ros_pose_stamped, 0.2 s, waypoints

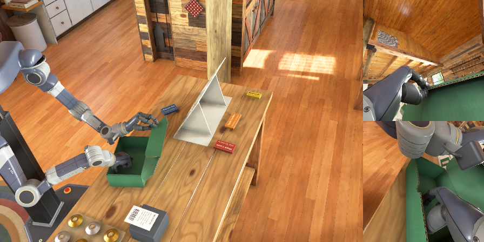R 521 -40 18, 1 -1 -100, 47 88 0, 46, tips 13 16 125, 24 78 126, 6 77 125, -10 40 66, -22 39 60. L 666 96 187, 97 0 -26, -25 -28 -93, 0, tips 14 -42 123, 26 -53 127, 8 -61 129, -10 -43 56, -21 -42 51. Base. Camera 1070 -939 1169, -19 73 -66, 98 18 -9
right_pose: {position: {x: 0.5209, y: -0.0400, z: 0.0176}, orientation: {x: 0.244, y: 0.970, z: -0.002, w: 0.004}}
right_gripper: {position: 0.0463}
right_thumb: {thumb_x: 0.0125, thumb_y: 0.0164, thumb_z: 0.1247}
right_index: {index_x: 0.0239, index_y: 0.0784, index_z: 0.1256}
right_middle: {middle_x: 0.0064, middle_y: 0.0770, middle_z: 0.1254}
right_ring: {ring_x: -0.0095, ring_y: 0.0400, ring_z: 0.0657}
right_little: {little_x: -0.0217, little_y: 0.0386, little_z: 0.0597}
left_pose: {position: {x: 0.6658, y: 0.0958, z: 0.1874}, orientation: {x: -0.634, y: 0.476, z: -0.487, w: 0.366}}
left_gripper: {position: 0.0000}
left_thumb: {thumb_x: 0.0137, thumb_y: -0.0423, thumb_z: 0.1228}
left_index: {index_x: 0.0261, index_y: -0.0535, index_z: 0.1266}
left_middle: {middle_x: 0.0080, middle_y: -0.0610, middle_z: 0.1290}
left_ring: {ring_x: -0.0098, ring_y: -0.0432, ring_z: 0.0562}
left_little: {little_x: -0.0215, little_y: -0.0419, little_z: 0.0509}
base: {forward: 0.0000, left: 0.0000, turn_left: 0.000}

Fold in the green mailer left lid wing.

right_pose: {position: {x: 0.5189, y: -0.0416, z: 0.0017}, orientation: {x: 0.243, y: 0.970, z: -0.013, w: 0.000}}
right_gripper: {position: 0.0449}
right_thumb: {thumb_x: 0.0180, thumb_y: 0.0193, thumb_z: 0.1249}
right_index: {index_x: 0.0230, index_y: 0.0792, index_z: 0.1263}
right_middle: {middle_x: 0.0069, middle_y: 0.0777, middle_z: 0.1259}
right_ring: {ring_x: -0.0096, ring_y: 0.0400, ring_z: 0.0657}
right_little: {little_x: -0.0215, little_y: 0.0386, little_z: 0.0597}
left_pose: {position: {x: 0.6437, y: 0.0936, z: 0.2013}, orientation: {x: -0.654, y: 0.510, z: -0.447, w: 0.336}}
left_thumb: {thumb_x: 0.0137, thumb_y: -0.0413, thumb_z: 0.1228}
left_index: {index_x: 0.0261, index_y: -0.0550, index_z: 0.1267}
left_middle: {middle_x: 0.0080, middle_y: -0.0620, middle_z: 0.1295}
left_ring: {ring_x: -0.0099, ring_y: -0.0434, ring_z: 0.0561}
left_little: {little_x: -0.0211, little_y: -0.0414, little_z: 0.0512}
base: {forward: -0.0001, left: 0.0000, turn_left: 0.000}
